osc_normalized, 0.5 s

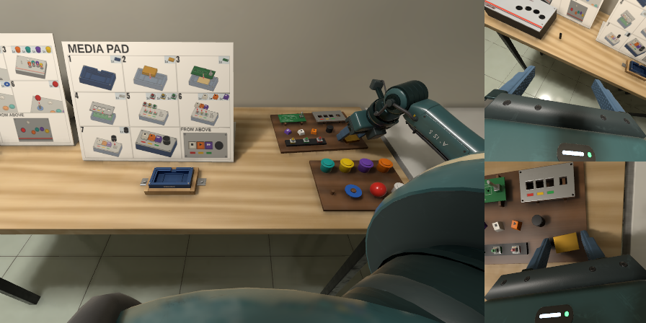R 419 -588 24, 47 -15 -87, -28 -96 1, 58. L 415 377 208, 74 -19 -64, -25 -97 -1, 110. Base. Head -29 45. Camera 100 -39 455, 62 -34 -71, -48 -88 0

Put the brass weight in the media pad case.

[-0.001, 0.003, 0.031, 0.000, 0.000, 0.000, -0.06, 0.000, 0.000, 0.000, 0.000, 0.000, 0.000, -1.00, 0.000, 0.000, 0.000, 0.000, 0.000]
